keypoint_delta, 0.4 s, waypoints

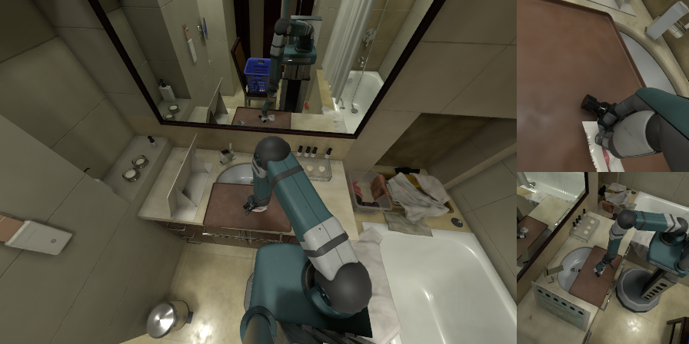R -22 942 396, 12 97 -23, -45 26 86, 0, tips 15 58 120, 23 66 125, 4 59 123. Base. Head 8 55. Camera 1754, 0 82 57, 100 0 0

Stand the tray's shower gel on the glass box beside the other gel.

R492501517517481465518488462t505522485i497476490m501492497 B500500500 E500500
